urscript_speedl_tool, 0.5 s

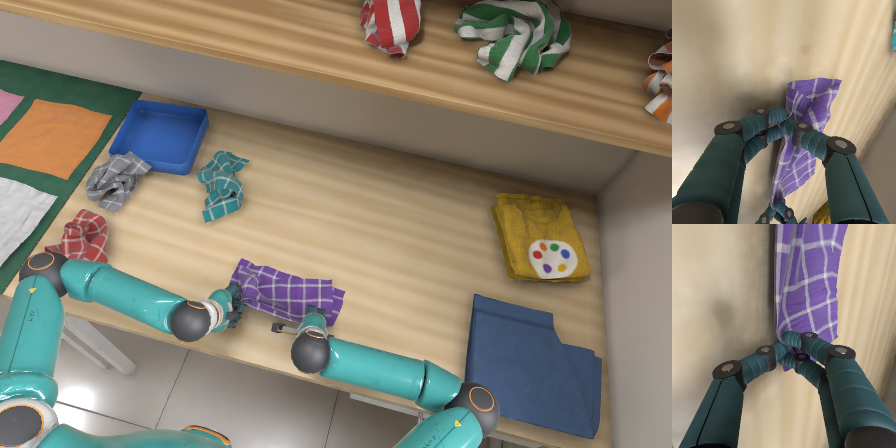R 6 1032 380, 1 84 54, 17 -53 83, 0, tips 0 -5 143, 12 7 145, -12 -1 142. L -172 1034 426, 20 84 51, 17 -54 82, 0, tips 0 5 142, 12 -5 145, -12 -7 145. Base. Camera 1842, 5 84 53, 100 -6 0

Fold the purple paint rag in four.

speedl(in_tool([0.000, 0.002, -0.005, 0.00, 0.00, 0.00]), a=5) # right
rq_move(228) # right
set_thumb([0.000, -0.023, 0.008]) # right
set_index([0.000, 0.019, 0.005]) # right
set_middle([0.000, 0.020, 0.005]) # right
speedl(in_tool([0.000, 0.001, -0.005, 0.00, 0.00, 0.00]), a=5) # left
rq_move(224) # left
set_thumb([0.000, 0.042, 0.017]) # left
set_index([0.000, -0.034, 0.012]) # left
set_middle([0.000, -0.034, 0.013]) # left
set_base([0.000, 0.000, 0.000])
